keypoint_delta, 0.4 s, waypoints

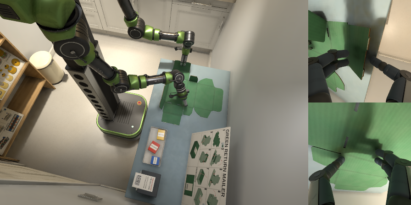R 212 1184 557, 23 97 10, -28 -4 96, 72, tips 0 -45 145, 12 45 146, -12 44 147. L 225 1182 852, -10 90 -42, 20 43 88, 43, tips 0 30 129, 12 -30 131, -12 -30 131. Base. Camera 2105, 1 91 41, 100 -1 0

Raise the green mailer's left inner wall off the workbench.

R498512500496500514503501486t500507500i500493502m500500500 L491502456501502498499495492t500501500i500500500m500500500 B500500500
